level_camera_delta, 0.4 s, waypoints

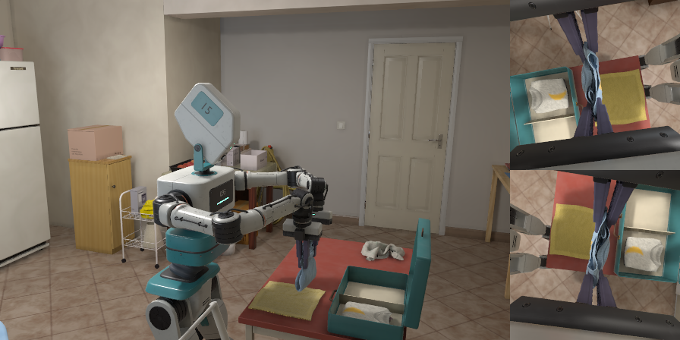R 175 663 1517, 6 98 17, 93 1 -38, 9. L 217 663 1618, -7 99 -16, -93 0 37, 8. Base. Camera 895, 0 21 98, 100 0 0

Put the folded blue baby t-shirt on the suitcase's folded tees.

R500500500500500500497 L500500500500500500499 B501500507
